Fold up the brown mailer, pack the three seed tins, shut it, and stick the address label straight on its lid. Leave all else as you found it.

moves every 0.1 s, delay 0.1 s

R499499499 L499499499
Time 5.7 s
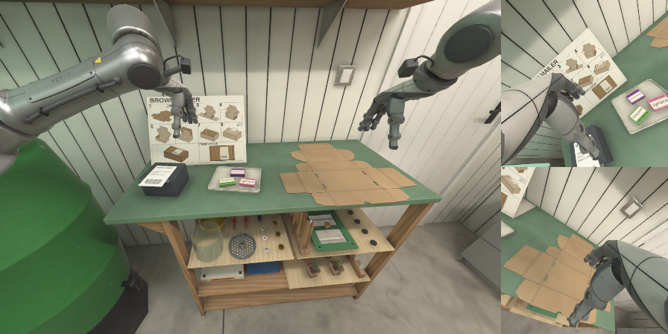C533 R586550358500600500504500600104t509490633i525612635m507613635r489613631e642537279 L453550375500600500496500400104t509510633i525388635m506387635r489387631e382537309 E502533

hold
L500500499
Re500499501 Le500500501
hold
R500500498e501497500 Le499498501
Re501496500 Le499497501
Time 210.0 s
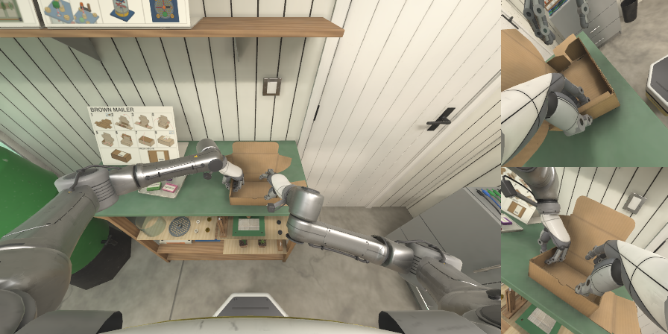C548 R515647341473594519484477596067t516537637i525618631m499623631r493609630e612628272 L481668363483598499402483494004t517459633i527441633m506438633r489438631e398597311 E500548

R500500499 L500503498t505466483
Lt505467483
Lt505467483i499518492
L500500499500500500500t505467483
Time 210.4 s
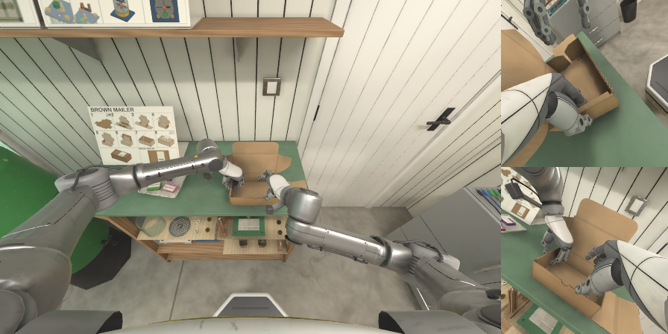C548 R515647341472594518484477596067t516537637i525618631m499623631r493609630e612628273 L480668363482598499402482495004t517459633i524440633m506438633r489438631e398597311 E500548

Lt505467483
R500499499 L500500499t505467483i495519491
Lt505467483
Lt505466483i493519490
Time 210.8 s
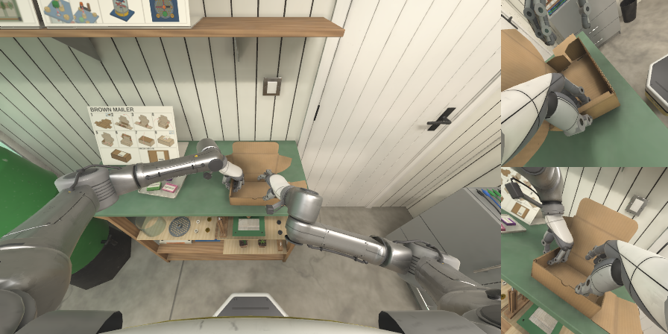C548 R515647340472594518484477596067t516537637i525618631m499623631r493609630e612628272 L480668363482598499402482495004t517460633i530442633m506438633r489438631e398597311 E500548

R497499498 L500500498t505466482i491519490
R485499491503497499500 L500502498t505466483i495519490r500507497
R472499485506493498500 L500503498t505467483i500519491
R466499482507492498500 L499503498t505466483m500504498r500502499
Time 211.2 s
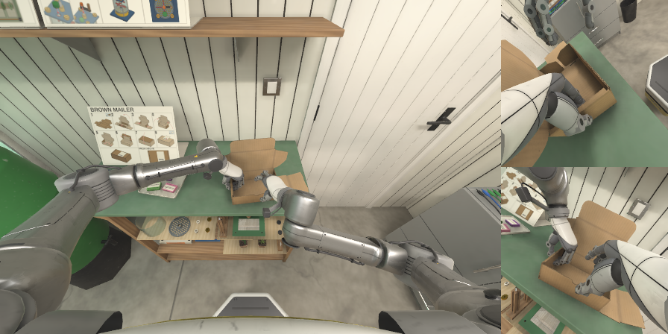C548 R509647337473594521479473594067t516537637i525618631m499623631r493609630e608631273 L480668362482598499402482495003t517459633i518440633m506439632r489441629e397597311 E500548

R466499482507492498500e479509506 L499503498t505466482i504518492
R473499485505494499500 Lt505467483
R482498490503496500500 Lt505467483i500520491
R491499495 Lt505467483i494521490
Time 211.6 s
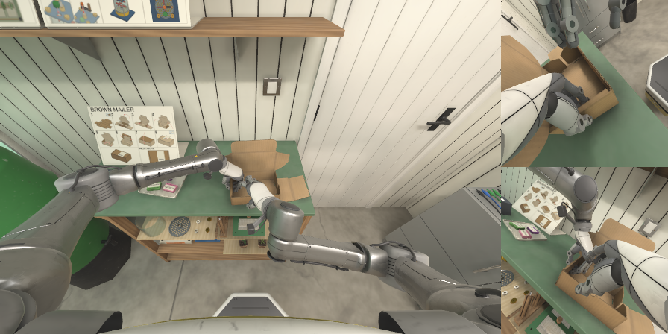C548 R497646331473593526470466589067t516537637i525618631m499623631r493609630e600634274 L481668363483598499402483494003t517459633i528440634m506439632r489440630e398597310 E500548

R498500498500499500500 L500503498500500500500t505466483
R501500499 L500503498t505467483
Lt505467483i497520490
Lt505467483
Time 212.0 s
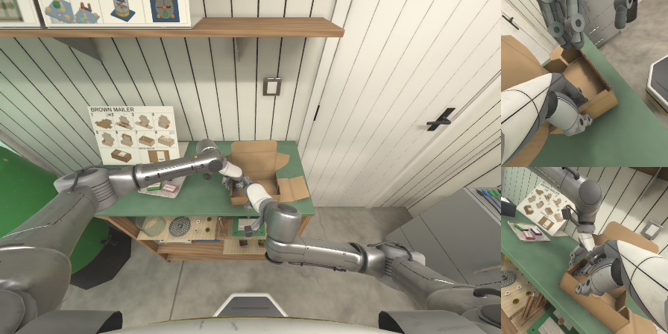C548 R496646331473593526469466589067t516537637i525618631m499623631r493609630e600634274 L480668362483599499402483494004t517459633i522440634m506439632r489440630e397597310 E500548

Lt505467483i500519491
Lt505467483i503518492
R500500500 Lt505467483i499520491
R500500500 Lt505467483i496520490
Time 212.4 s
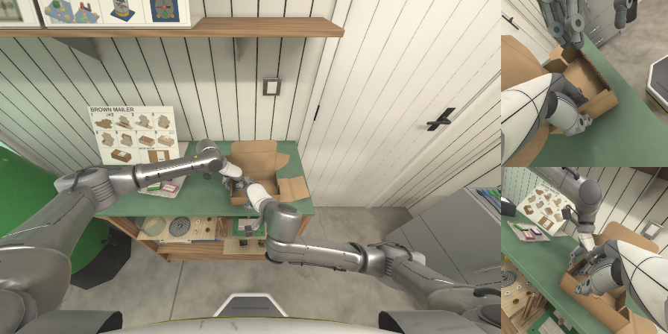C548 R496646331473593526469466589067t516537637i525618631m499623631r493609630e600634274 L480668362483599500402483494004t517459633i524440634m506439632r489440630e397597310 E500548

Lt505467483
Lt505466483i492521489
Lt505466483
Rt500499500m498496501 Lt506466483m500504499
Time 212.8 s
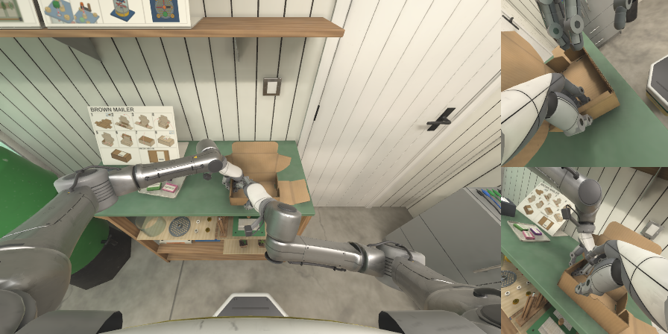C548 R496646332473593526469466589067t516537637i525618631m499623631r493609630e600634274 L481668362483599500402483494004t517459633i526441633m506439632r489439630e397597310 E500548

Rt498489501i497498501m500479501r501493500 Lt506466483
Rt495472500i494496502m504447490r497466495 Lt506466483
Rt494461498i493495503m507434466r495443470 Lt506466483
Rt495465495m506447453r496455450 Lt506466483
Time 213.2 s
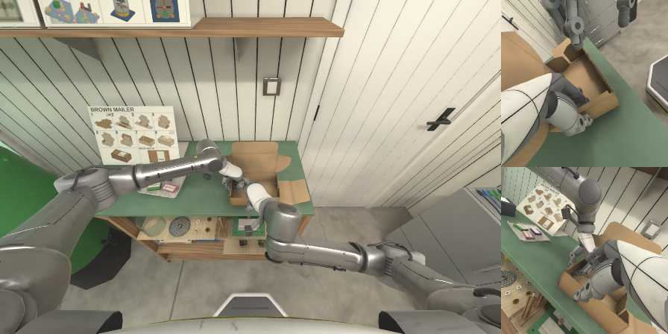C548 R496647332473593526469466589066t512510637i519615633m503570618r488565620e600634274 L480668362483599500402483495004t517459633i526441634m507439633r489439630e397597310 E500548

Ri498497501m503477463r501478453
Rr501495473
Rm500498494
hold
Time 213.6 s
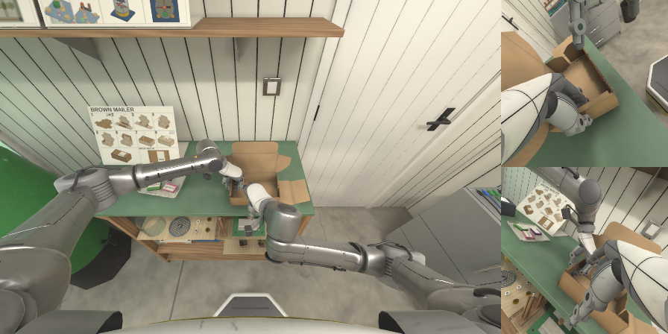C548 R496647332473593526469466589074t509490633i517612634m506547581r489543572e600634274 L480668362483599500402483495004t517459633i526441634m507439633r489439630e397597310 E500548

Rm500500499
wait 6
Li495522488r500505498
R500500500t501505501i500493501 Lt506471486i496519490m500503499r500504498
R498501502t501509501i499489501 Lt506477491i496515493m500501500r500503499
R495502504t502511501i500488501 Lt505482494i500509497m500499501r500502499
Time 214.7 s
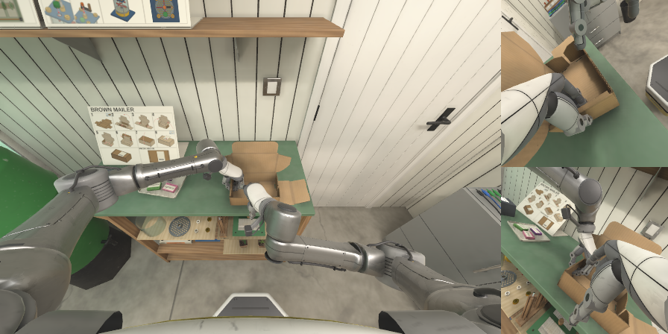C548 R496647332473593526469466589065t509495634i517605635m506547580r489543572e599634275 L481668362483599500402483495004t517460633i520441633m507439633r489439630e397597311 E500548

R492504505t502510500i500490500 Lt505485495i503505499m500498501r500501500
R490505506t502510500i500494500 Lt504488496m500498501
R489506508t501504500i500495500 Lt504490497r500501500
R488506509500501500500t501504500i500496500 Lt504492498
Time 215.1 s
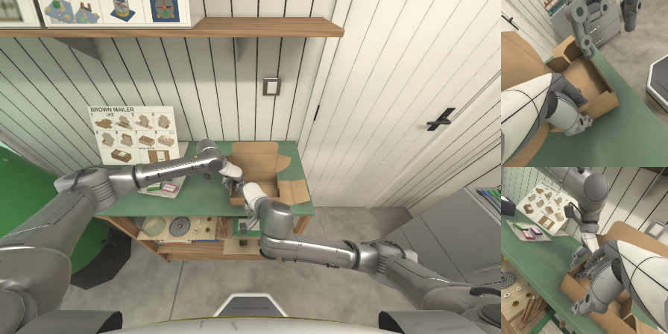C548 R492649335473593526469466589048t511507634i517594635m506547580r489543572e595635276 L481668362483599499402483494006t517460633i523440634m507436634r489438630e397597311 E500548

R486507510t500502500e486501508 Lt504492498i500505498
R486507510t500507500i500494500m500500498r500501498e487500509 Lt504492498i500504499
R488507509t500501500i500499500m501500500r500500499e488501507 Lt504492498m500499500
R490506507t500501500i500501500m500500501e490501504 Lt504493498i500503499
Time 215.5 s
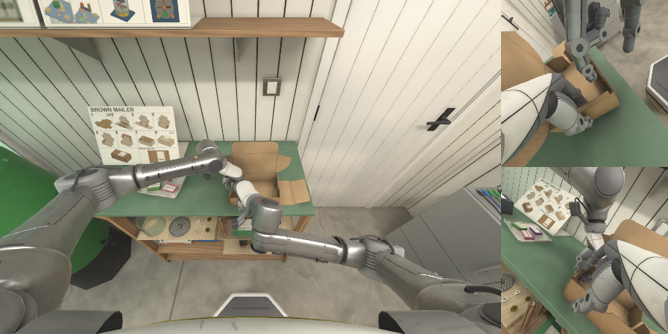C548 R486653340473593526470466589040t512511634i517589635m507547579r489544570e589636279 L481668362483599499402483494007t517461634i523440634m507436634r489438630e397597310 E500548

R493505504r500500501e493501502 Lt504493498
R495505502e495501501 Lt504492498i500505499m500501500
R498507501501501500500e498501500 Lt504492498
R500507500e499501498 Lt504492498
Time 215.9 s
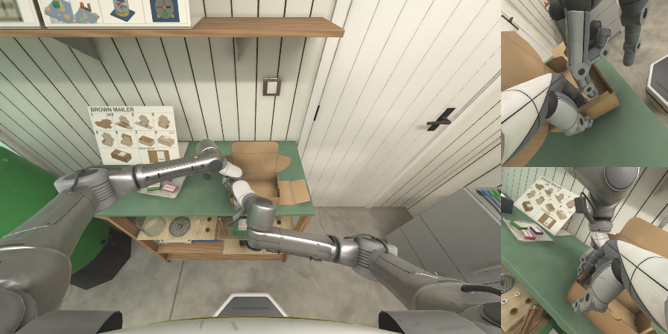C548 R484656341473593527470466589042t512511634i517591635m506547580r489544571e587637280 L481668362483599499402483494007t517461634i524440634m507436634r489438630e397598310 E500548

R500506499 Lt504492498
R500506499 Lt504492498
R500506499 Lt504492498
R500506499 Lt504492498r500501500
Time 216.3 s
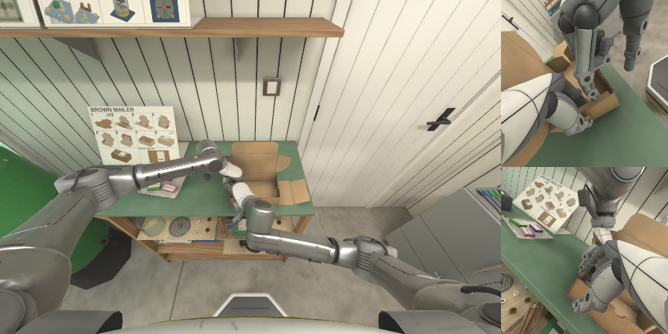C548 R483659341474593527470465589042t512511634i517591635m506547580r489544571e587638278 L481669362483599499402483494007t517461634i524440634m507437634r489438630e397598310 E500548

R500506499 Lt504492498
R501506499 Lt504492498
R501506499 Lt504492498
R501507500499500500500i499498500 Lt504492498
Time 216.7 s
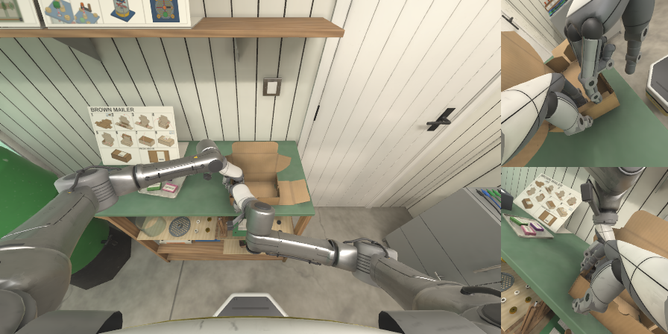C548 R483661341473592528470465589043t512511634i517594635m506547580r489544571e587638277 L481669363483599499402483494006t517461634i524440635m507437634r489438630e398598311 E500548

Lt504492498
Ri499495501 Lt504492498
Ri499494501 Lt504492498
Lt504492498
Ri498493500 Lt504492498
R502504500496501499500i498492500 Lt504492498
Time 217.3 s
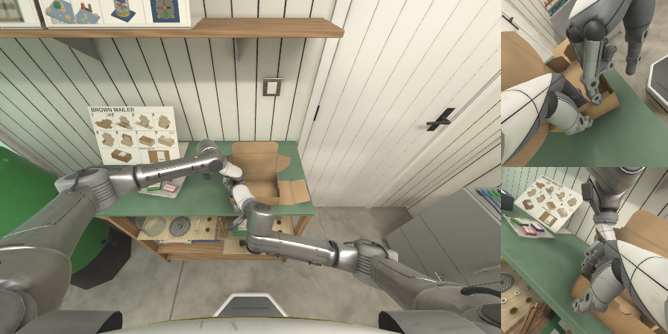C548 R483661342472592528470464588044t512511634i517595636m506547580r489544571e587639277 L481669363483599499402483494006t517461634i524440635m507437634r489438630e398598311 E500548

R502504500494501498500 Lt504492498
R502504501493500497500i498491500 Lt504492498
R502505501493501497500i498490500 Lt504492498r500501500
R503505501493501497500i499489500 Lt504492498
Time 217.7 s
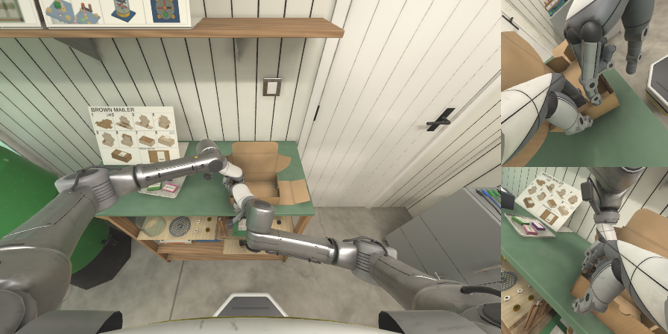C548 R483661342474594523469469590044t512511634i516595636m506547580r489544571e586637280 L481669363483599500402483494006t517461634i524440635m507437634r489438630e398598311 E500548

R503506501492501497500i499488499 Lt504492498
R503507501493501497500 Lt504492498
R503508500494501498500i499487499 Lt504492498
Lt504492498
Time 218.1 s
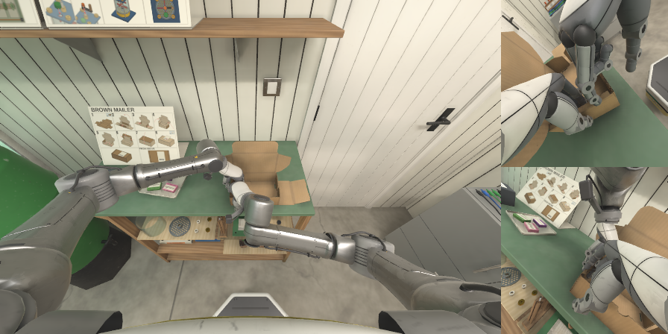C548 R483660342476595518469475592044t512511634i517595635m506547580r489544571e586636282 L481669363483599500402483494006t517461634i524440635m507437634r489438631e398598311 E500548

R503508500496501498500i499485500 Lt504492498
Lt504492498
Ri498484500 Lt504492498
R504508499i498484500 Lt504492498
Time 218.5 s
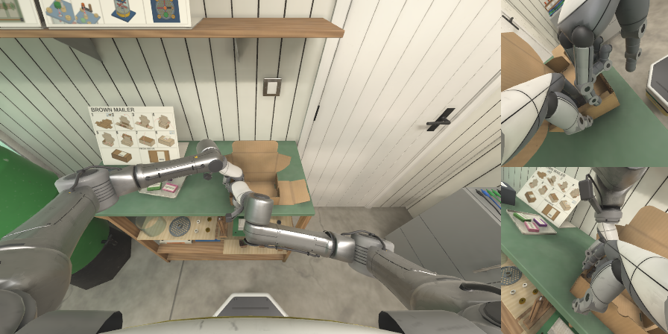C548 R483660342476596517468476592044t512511634i517594635m506547580r489544571e586636283 L481669363483599500402483494006t517461634i524440635m507437634r489438631e398598311 E500548

R504505500i499483500e501497505 Lt504492498
R504501500i499482500e500496507 Lt504492498
R504498500i499482500 Lt504492498
R504497499i499483499 Lt504492498
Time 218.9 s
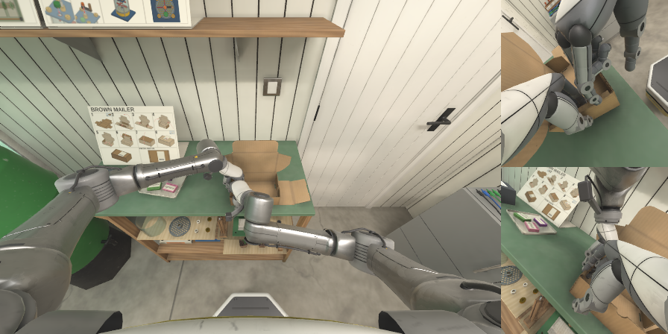C548 R483658342476596516468477592041t512511634i516589636m506547580r489544571e586635284 L481668362483599499402483494006t517460634i524440635m507437634r489438631e398598310 E500548

R505498499 Lt504492497
R505499499i499491499 Lt504492497
R503500499i500497500 Lt504492497
Ri500501500 Lt504492498
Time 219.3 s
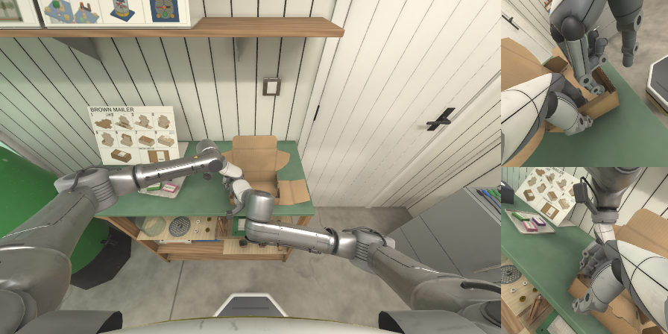C548 R485658342477596514469479593036t512511634i515579635m506547580r489544571e586634284 L481669362483599499402483494007t517461634i524440635m507437634r489438631e397598310 E500548

Ri500509500 Lt504492498
Ri500511500 Lt504492498
Ri501510500 Lt504492498
Ri501507500 Lt504492498
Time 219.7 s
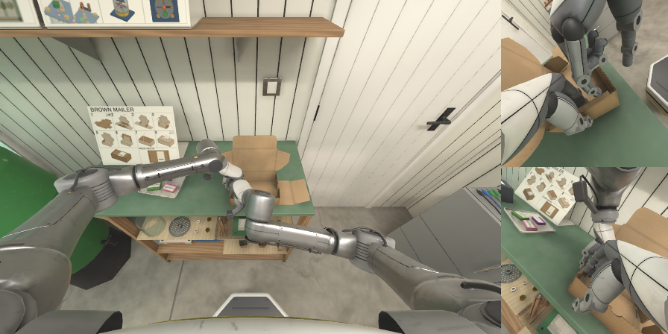C548 R485658341477596514469479593041t512511634i516589635m506547580r489544571e586634284 L481669362483599499402483494007t517461634i524440635m507437634r489438631e397598310 E500548

R500499499501500499500i500502500 Lt504492498
R500498499501501498500 Lt504492498
R499498498501501497500 Lt504492498
R499498498501501497500 Lt504492498
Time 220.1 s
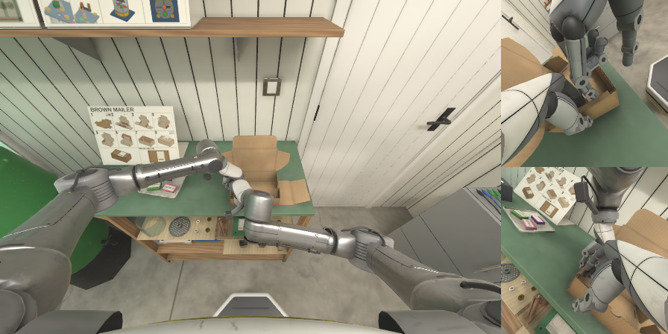C548 R485658341480597515469479593042t512511634i516592635m506547580r489544571e585634285 L481669362483599499402483494007t517461634i524440635m507437634r489438631e397598310 E500548

R499498499501500497500 Lt504492498
R499498499501500497500 Lt504492498
Lt504492498
Lt504492498
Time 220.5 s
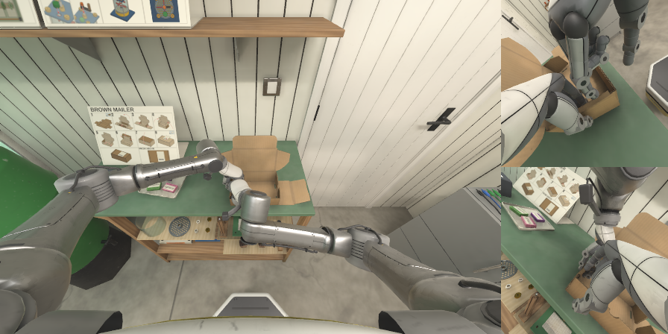C548 R484657341484597517469479593042t512511634i516592635m506547580r489544571e583634286 L481669362483599499402483494007t517461634i524440635m507437634r489438631e397598310 E500548

Lt504492498
Lt504492497
Lt504492497
R500501499 Lt504492498
R500503499 Lt504492498
R500505499 Lt504492498
R500505500 Lt504492498
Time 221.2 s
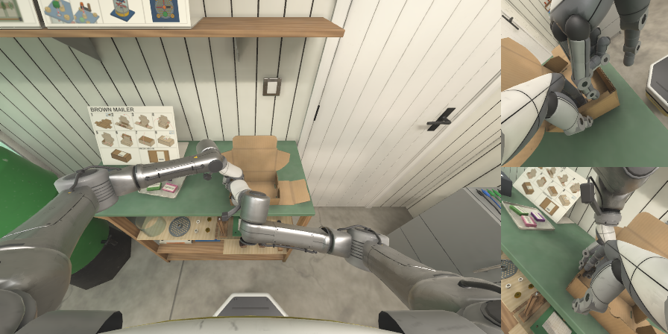C548 R484658341484597517469479593042t512511634i516592635m506547580r489544571e583635285 L481669362483599499402483494007t517461634i524440635m507437634r489438631e397598310 E500548

R500504500 Lt504492498
R500506500 Lt504492498
R500508500i501500501 Lt504492498
R500510500 Lt504491498
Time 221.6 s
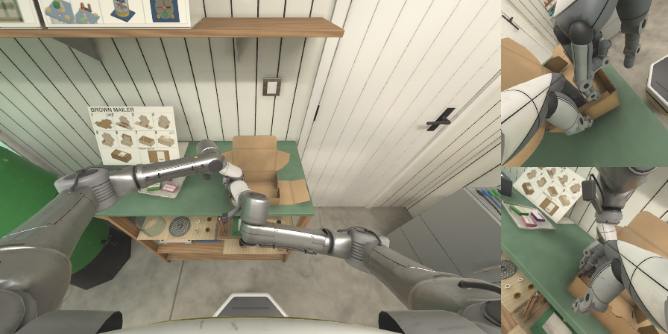C548 R484659342483597518469477592042t512511634i516591635m506547580r489544571e583635285 L480669363483598499402483494007t517461634i524440635m507437634r489438631e397598311 E500548

R501510500 Lt504491497
Lt504491497
Ri500499501 Lt504491497
Lt504491498
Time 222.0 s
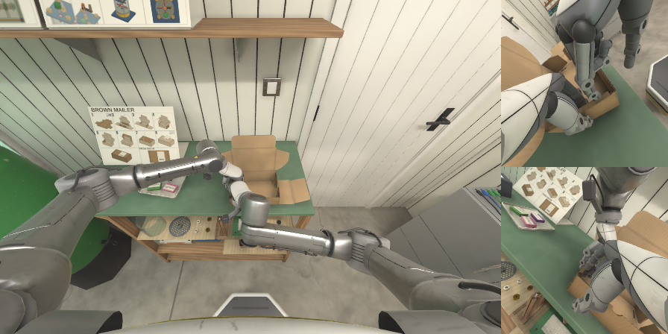C548 R484659342482596520469476592042t512511634i516592635m506547580r489544571e584636284 L480669363483598499402483494007t517461634i524440635m507437634r489438631e397598311 E500548

Ri500499500 Lt504491498
R500510501 Lt504491498
R500510501495500498500 Lt504491497
R500510501494500497500i501499501 Lt504491497
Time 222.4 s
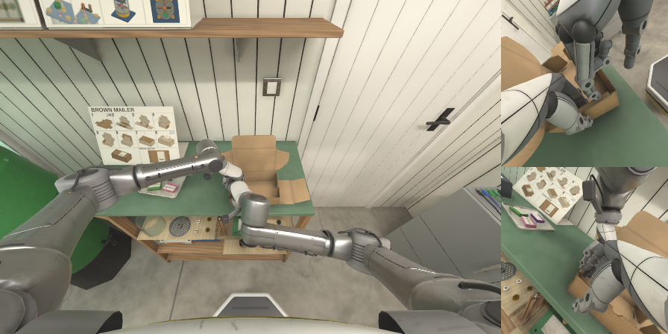C548 R484659342482596520469476592042t512511634i516592635m506547580r489544571e583635285 L480669363483598499402483494007t517461634i524440635m507437634r489438631e397598311 E500548

R500511501493501497500i501498501 Lt504491497
R501512501493501497500e497496508 Lt504491498
R501512501493500497500 Lt504491498
R501513501492500497500 Lt504491497
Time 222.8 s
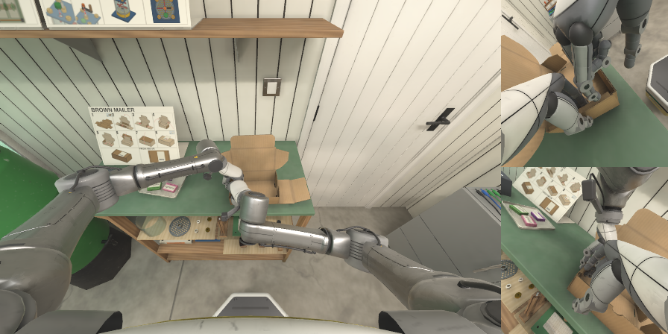C548 R484659342484597516469479593042t512511634i516592635m506547580r489544571e583634287 L480669363483598500402483494007t517461634i524440635m507437634r489438631e398598311 E500548

R501514501 Lt504491497
R501515501493500497500 Lt504491497
Lt504491498
Ri500497501 Lt504491498
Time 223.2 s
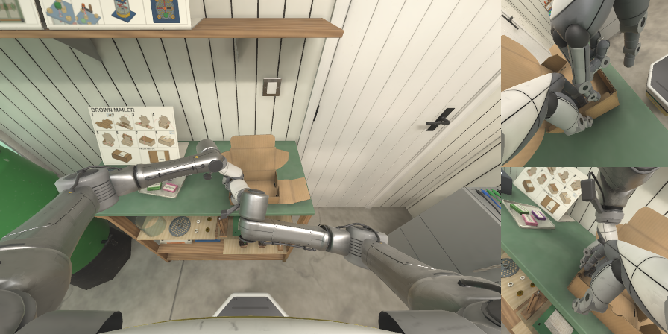C548 R484658343484598513469482593042t512511634i516592635m506547580r489544571e582634288 L480669363483598500402483494007t517461634i524440635m507437634r489438631e398598312 E500548

Lt504491497
Lt504491497
R501514500 Lt504491497
R501510500495500498500 Lt504491498
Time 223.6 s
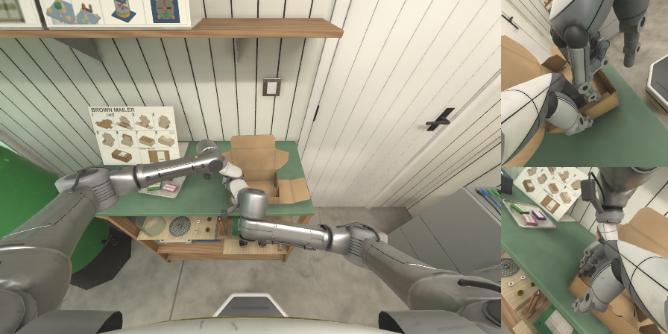C548 R484658343484598514469482593042t512511634i516591635m506547580r489544571e582634288 L480669363483598500402483494007t517461634i524440635m507437634r489438631e398598312 E500548

R500504500496500498500 Lt504491498
R500499500497500498500 Lt504491498
R500496499498500499500 Lt504491497
R500496499 L500501498t504491497
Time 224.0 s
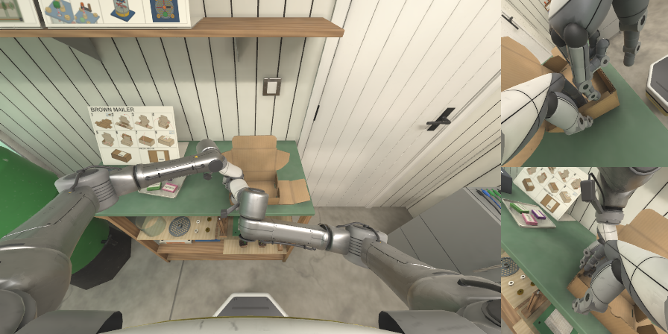C548 R484658342485598513469483594042t512511634i516590636m506547580r489544571e582633288 L481669362483598499402483494007t517461634i524440635m507437634r489438631e397597310 E500548

R500497499i500501500 L501501498t504492497
Lt504492498
R500499499500500500500i500502499 L502500498t504491498
Lt504491498
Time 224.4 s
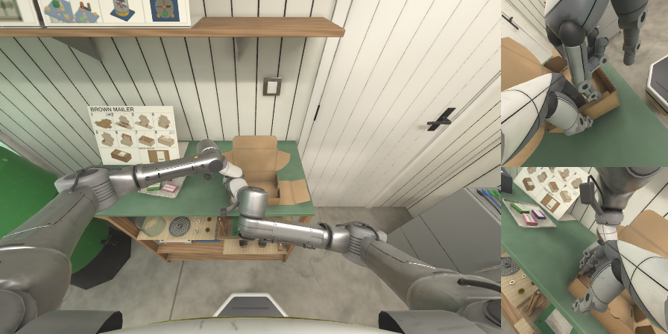C548 R484657341486598512469484594042t512511634i516590636m506547580r489544571e582633288 L481668362483598499402483494007t517461634i524440635m507437634r489438631e398598310 E500548

L502500498t505491497
Lt505491497
Lt505491497
Lt504491497
Lt504491497
Lt503494498i500503498
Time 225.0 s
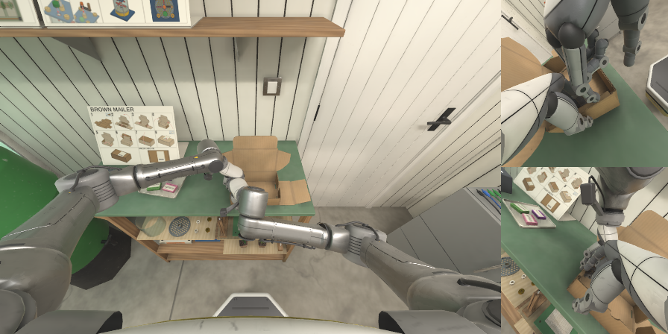C548 R484657341486598512469484594042t512511634i516591635m506547580r489544571e582633288 L481668362483598499402483494007t517461634i524440635m507437634r489438631e398598310 E500548

L502500499t501498500i500501500r500501500
L503500499t500501500i500499500r500499500
L503500499m500499500
L503500499i500499500m500498500r500498500
Lt500499499i500499500m500498500r500498500
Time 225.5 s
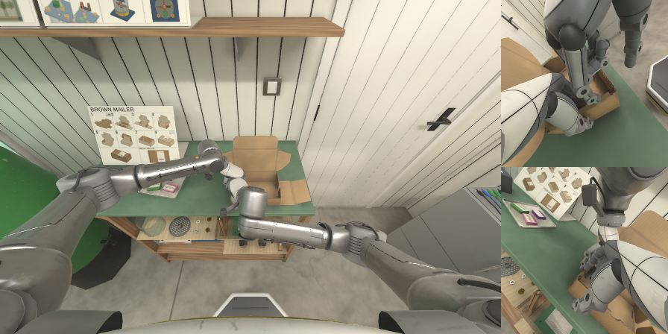C548 R484657341486598512469484594042t512511634i516591635m506547580r489544571e582633288 L482669362483598499402483494011t516465634i524439635m507436634r489437631e399598310 E500548

Lt500500499i500497500m500497500r500497500
Lm500499500
hold
Lm500501500
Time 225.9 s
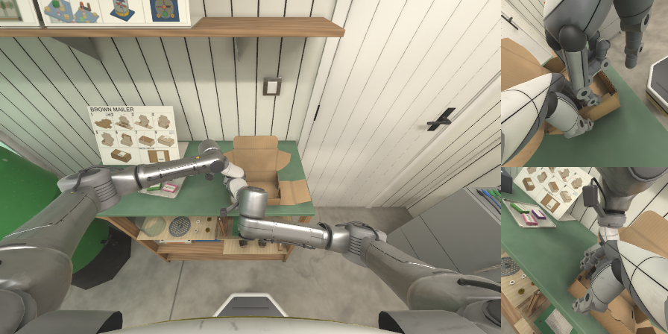C548 R484657341486598512469484594042t512511634i516591635m506547580r489544571e582633288 L482669362483598499402483494016t516466634i524435635m507433634r489434631e399598310 E500548

R501499497501500500500 L500499499t500501500i501497501m500499501r499500501
R504498489504503501500 L499499499500500498500m500503501r499503501
R507498481508505503500 L498499499500500495500m500501501r500504500
R507502475511505503500e508513474 L498499498500501494500t500496500i500502500m500499500r500501500
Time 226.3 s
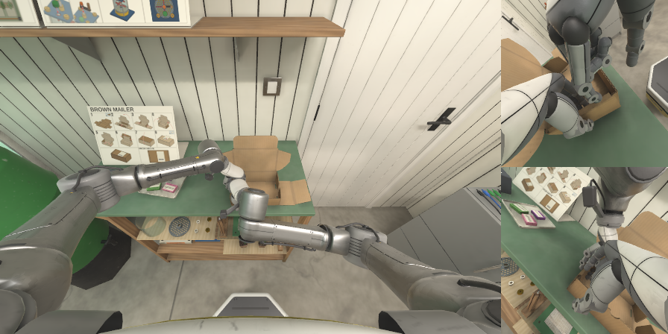C548 R485656338485597516472480594042t512511634i516591635m506547580r489544571e583636282 L482669362485599499401485494018t516467634i525433636m507434635r488435632e397598309 E500548

R507507473512505503500e508513471 L498499497501501493500t501491498i499505498m500500499r500502499
R506513478510504503500 L497499499501500493500t501488497i499506498
R505517484507503502500 L498499499500500494500t501490497
R503519492504502501500 L499499499500501495500t500493498i500504499m500502499r500503499
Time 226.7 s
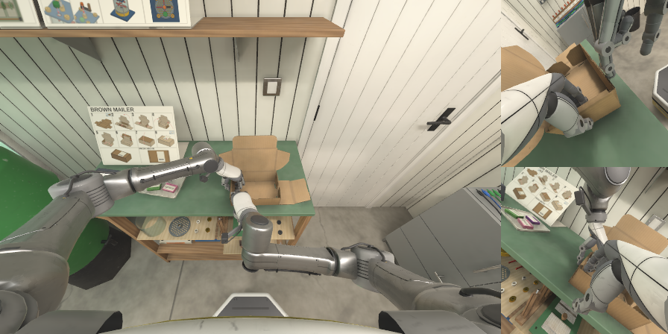C548 R487660330482593532479464591042t512511634i516591635m506547580r489544571e586641271 L481668362495600500400495495011t517462633i524436634m507434635r488436631e394600307 E500548

R501518498 L499499499500501496500t499496499i500505499
R500510499 L500499499500500498500t499496499r500503499
R501503499 Lt499496499
R501500499 Lt499495499m500501500
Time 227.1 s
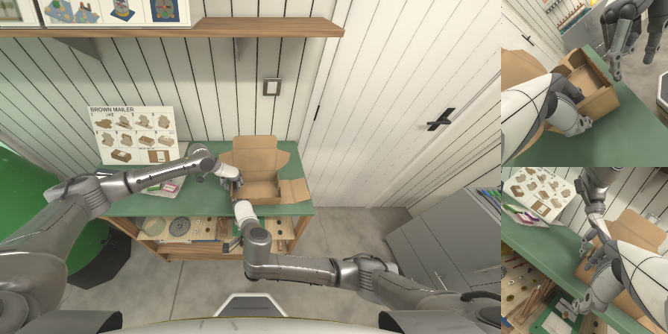C548 R488666329482592535480462591042t512511634i516591635m506547580r489544571e587642268 L481668362500600500400500496009t517461633i525437635m507436634r488437631e393600305 E500548

L500499499t499495499
Lt499494499i499504499m500501500
Lt499495499i499505499m500502500r500503499
Lt499494499
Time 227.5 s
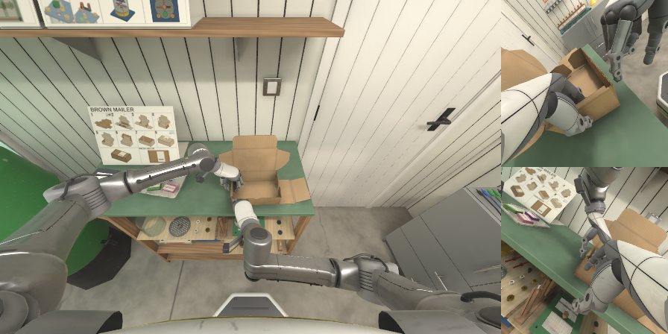C548 R488666329482592534480462591042t512511634i516591635m506547580r489544571e587642268 L481668362500600500400500496008t517460633i525437635m507436634r488437631e393600305 E500548

R501499502500499500500 L501499499t498494498i499506498m499503499
R502499505e504495509 Lt498493498
R503500506500499500500 Lt498493498
R502499505500498500500 Lt498494498m500502500
